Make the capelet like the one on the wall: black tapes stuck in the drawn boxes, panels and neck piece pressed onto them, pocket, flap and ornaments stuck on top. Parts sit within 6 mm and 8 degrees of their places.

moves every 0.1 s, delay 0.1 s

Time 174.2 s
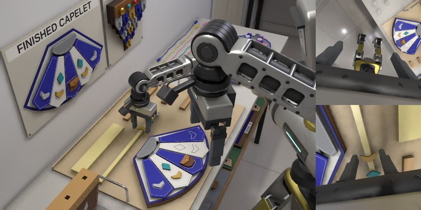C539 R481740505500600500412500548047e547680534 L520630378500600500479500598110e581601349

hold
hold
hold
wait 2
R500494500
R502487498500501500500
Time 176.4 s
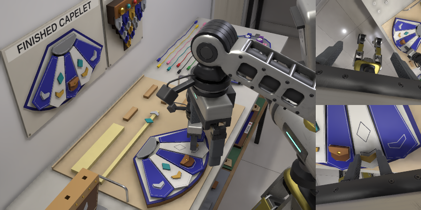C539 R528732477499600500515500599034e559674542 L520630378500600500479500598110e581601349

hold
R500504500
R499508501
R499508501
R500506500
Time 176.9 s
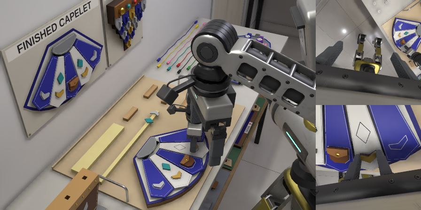C539 R528735477500600500515500599034e559675542 L520630378500600500479500598110e581601349

R500504500
R500502500500500500510
R500500500500500500509
R500500500
hold
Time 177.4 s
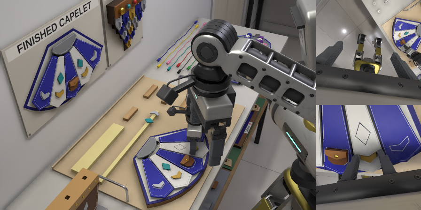C539 R528736477499600500515500599043e559675542 L520630378500600500479500598110e581601349

hold
R499497500
R497495500500500499500
hold
R499499500
hold
R500500500500500500460
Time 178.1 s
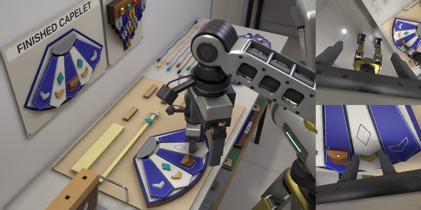C539 R527735477500600500515500599043e559675541 L520630378500600500479500598110e581601349

R500500500500500500460
R500500500500500500474
hold
R500501500
R500502500
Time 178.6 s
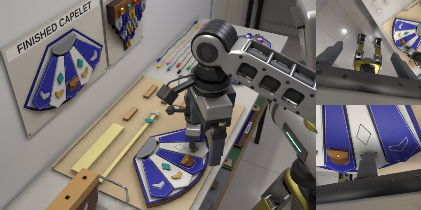C539 R527735477500600500515500599000e559675541 L520630378500600500479500598110e581601349

R500504500
R500504500
R500501500
R500498501
R501496500
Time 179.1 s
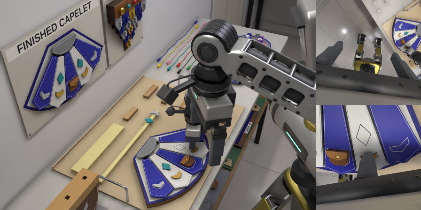C539 R527736477500600500515500599000e559675541 L520630378500600500479500598110e581601349

hold
R501500500
R501502500
R501504500
R500504500
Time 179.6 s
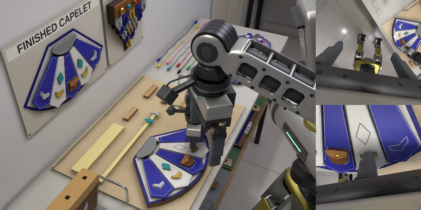C539 R528736477500600500515500599000e559675541 L520630378500600500479500598110e581601349

R500503500
hold
hold
R499496501
R497491503
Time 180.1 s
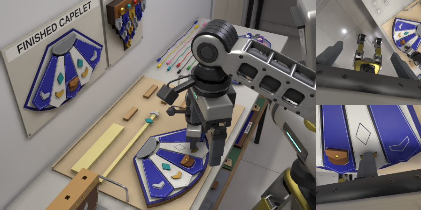C539 R528735477500600500515500599000e559675541 L520630378500600500479500598110e581601349

R488486512500498500500
R478485523500495500533
R468490533500494500500
R462496539500493500500
R460499541500492500500
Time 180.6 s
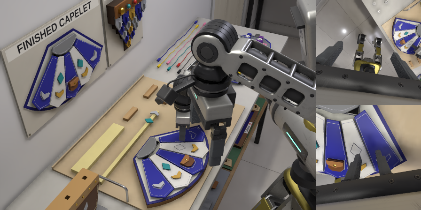C539 R514730491501600500506500600033e563671543 L520630378500600500479500598110e581601349

R460500541500492501500
R461501540500492501500
R461502539500492500500
R465505536501493500500
R471509530501494501500
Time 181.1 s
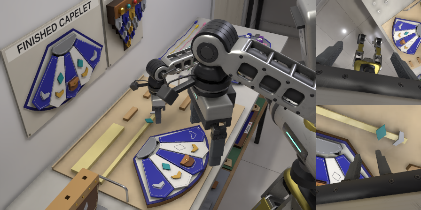C539 R494731513501600499492501600033e559673542 L520630378500600500479500598110e581601349

R481511519501496501500
R491512509
R497508502
hold
hold
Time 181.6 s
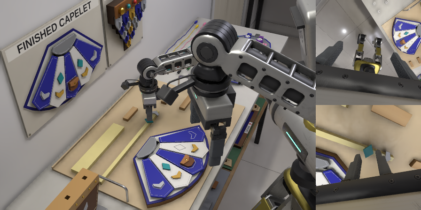C539 R488735518500600500489500599033e557675540 L520630378500600500479500598110e581601349

R500500500
hold
R500503500
R500508500
R500511500
R500511500e499498500
R499508500
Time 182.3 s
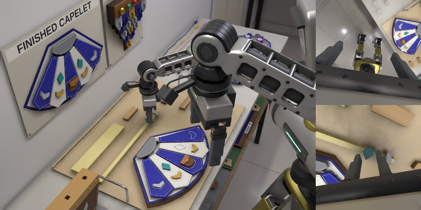C539 R488739518500600500489500599033e556676540 L520630378500600500479500598110e581601349

R499504500
hold
hold
R500500500499500500479
hold
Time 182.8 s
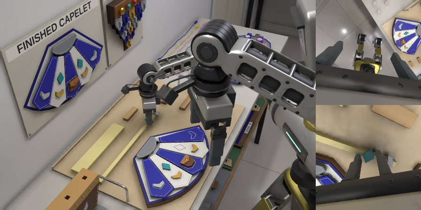C539 R488740518500600500489500599027e556676540 L520630378500600500479500598110e581601349

R500500500500500500500
hold
hold
hold
R501493500
R502486498500499500500
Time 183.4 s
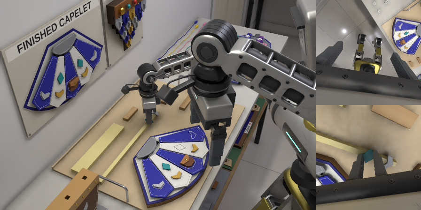C539 R488739518500600500489500599021e556675540 L520630378500600500479500598110e581601349

R508478488500497500500
R517474476500494500500
R526480463500491500500
R534491454500488500500
R537498449500487499500
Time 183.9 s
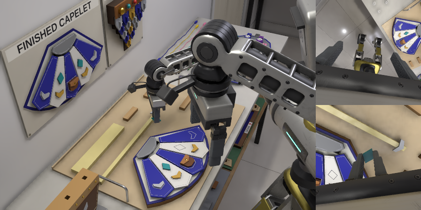C539 R499729503499600500475499597021e560672542 L520630378500600500479500598110e581601349

R536501449499487499500
R533503453499488500500
R528505460499490500500
R519508473500494499500
R510509486500497499500
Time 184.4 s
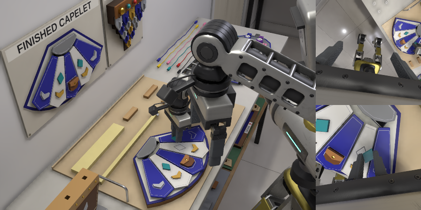C539 R515731480499600500457500590021e556676540 L520630378500600500479500598110e581601349

R504506494
hold
hold
hold
R500503500500499500500
R500507500
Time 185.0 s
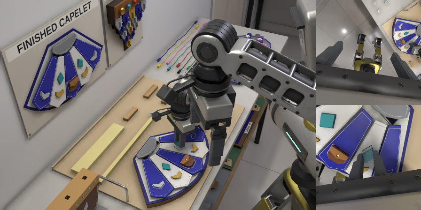C539 R516733478500600500455500590021e555677539 L520630378500600500479500598110e581601349

R499508500
R499506499
R500504499
R500502500500500500510
hold
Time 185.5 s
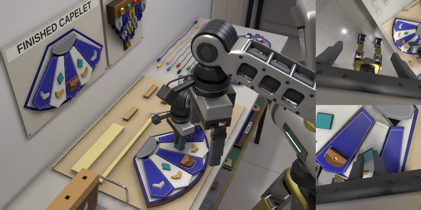C539 R516736478500600500455500589030e555677539 L520630378500600500479500598110e581601349

hold
R500500500
hold
R501498500
R501496500
R500496501
hold
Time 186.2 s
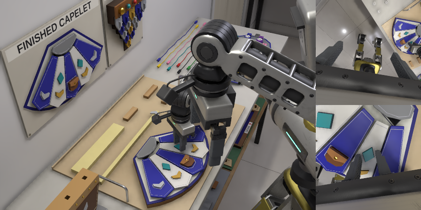C539 R516735478500600500455500589031e555677539 L520630378500600500479500598110e581601349

R500500500
R500500500500501500468
hold
hold
hold
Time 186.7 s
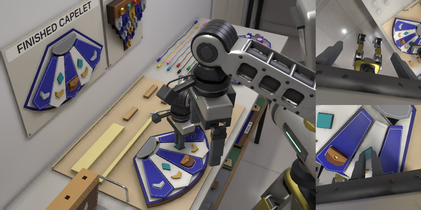C539 R516735479500600500456500590000e555677539 L520630378500600500479500598110e581601349

hold
R500502500
R500504500
R500504500
R500503500
R500500500
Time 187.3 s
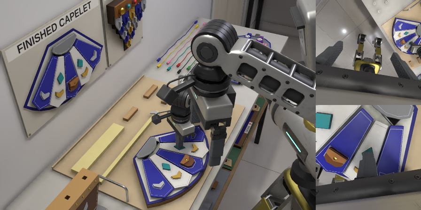C539 R516736479500600500456500590000e555677539 L520630378500600500479500598110e581601349

R500497500
R499496500
R498498500
R499501500
R500503500
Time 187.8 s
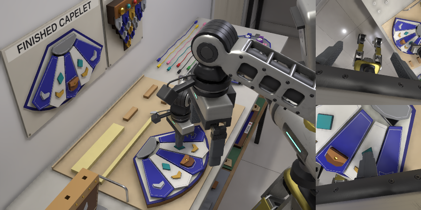C539 R516735479500600500456500590000e555677539 L520630378500600500479500598110e581601349

R500504500
R500504500
hold
hold
R499496501500499500500
R498489505500498500500
